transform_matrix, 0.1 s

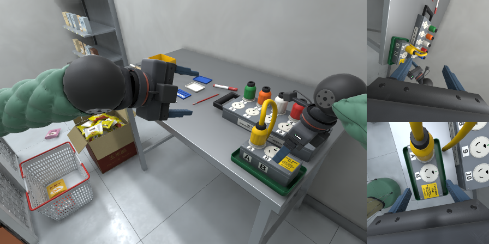R 607 -648 959, 23 16 -96, 58 -82 0, 88. L 625 -379 1160, 53 -73 -43, 39 -25 89, 78. Camera 225 -347 1382, 80 -3 -60, -8 -99 -6
right matrix: 0.782 0.579 0.231 0.607 0.556 -0.816 0.161 -0.648 0.282 0.003 -0.960 0.959; gripper: 0.088
left matrix: 0.754 0.387 0.531 0.625 0.639 -0.246 -0.728 -0.379 -0.152 0.889 -0.433 1.160; gripper: 0.078

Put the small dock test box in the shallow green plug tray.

right matrix: 0.783 0.579 0.228 0.602 0.556 -0.816 0.161 -0.653 0.279 0.001 -0.960 1.002
left matrix: 0.754 0.387 0.531 0.625 0.640 -0.246 -0.728 -0.380 -0.152 0.889 -0.433 1.160
